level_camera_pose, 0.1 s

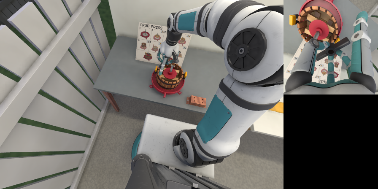R 148 570 498, -2 100 5, -77 -4 64, 24, tips 0 -19 146, 95 -31 143, 12 17 146, -12 17 147, -89 -29 145. Base. Camera 843, 0 91 42, 100 0 0
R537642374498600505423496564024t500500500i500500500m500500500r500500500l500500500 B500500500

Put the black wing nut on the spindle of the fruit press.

R542642375499600503410498543010t500529479i505498497m484477482r515474481
